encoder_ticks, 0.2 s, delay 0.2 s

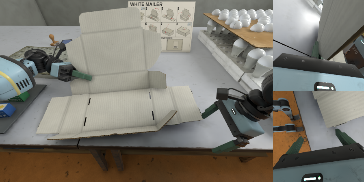R joints 146 59 -116 118 -71 60 -41, 467 -210 774, -1 37 -93, 100 4 0, 110. L joints 107 46 -68 60 -30 83 -60, 624 242 839, -6 -96 -26, -88 -7 48, 3. Torso joints 246. Base. Head 6 44. Camera 244 9 1149, 72 8 -69, 10 -99 0
3705,2716,731,3394,1236,2727,1580,110,3262,2575,1269,2729,1702,2989,1371,3,246,0,0,2048,2116,2548

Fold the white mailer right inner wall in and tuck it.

3670,2739,770,3432,1255,2631,1571,110,3259,2576,1272,2731,1704,2987,1363,0,246,0,0,2048,2116,2549
